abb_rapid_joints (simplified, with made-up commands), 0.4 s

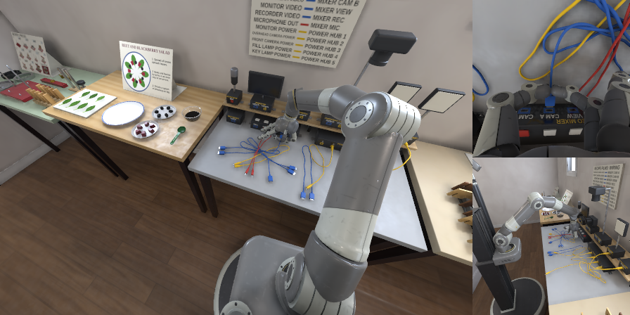R joints 10 45 29 82 -39 62 -78, 708 117 26, 8 6 -99, 8 99 7, 0, tips 0 -13 158, 30 115 165, 0 9 161, -30 118 163. Torso joints 659. Base. Head 16 52. Camera 12 177 701, 59 17 -79, 28 -96 0
MoveAbsJ [9.8,44.9,29.1,82.5,-38.9,62.2,-78.2], v10, fine, tool0;
g_MoveTo 0.0;
Set_thumb [0.0,-12.9,157.7];
Set_index [30.3,115.4,164.9];
Set_middle [0.0,9.2,160.6];
Set_ring [-30.3,117.9,163.0];
Set_torso [658.6];
Set_base [0.0,0.0,0.0];
Set_head [16.1,51.9];

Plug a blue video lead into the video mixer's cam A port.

MoveAbsJ [9.8,45.4,29.1,81.4,-38.9,63.1,-78.7], v20, fine, tool0;
Set_thumb [0.0,-10.7,156.4];
Set_index [30.3,119.7,161.4];
Set_middle [0.0,4.2,157.4];
Set_ring [-30.3,119.6,161.4];
Set_base [0.1,0.0,0.0];
Set_head [16.2,51.9];
